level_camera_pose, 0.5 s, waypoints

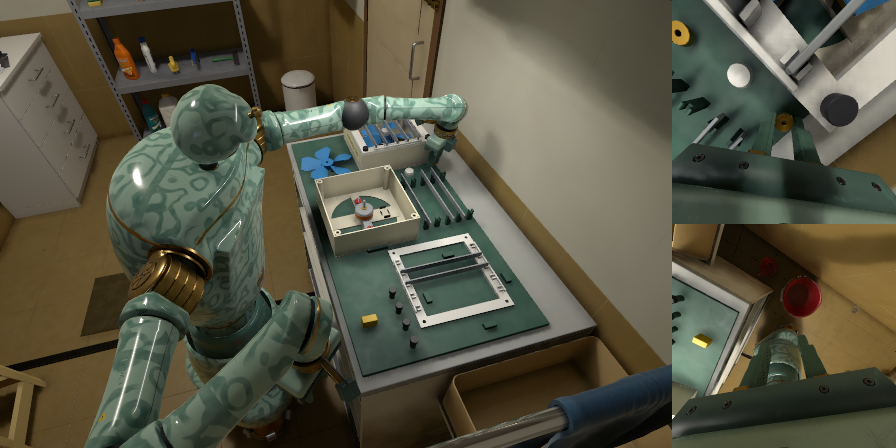R -63 663 246, 0 100 0, -53 0 -85, 38. L 293 793 1015, -10 99 10, 68 0 73, 23. Base. Camera 1659, -3 73 68, 100 4 0
R484666312500600500447500415038 L573698504490599510568500573023 B500500500

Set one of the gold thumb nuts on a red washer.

L550681489486599503522500597019
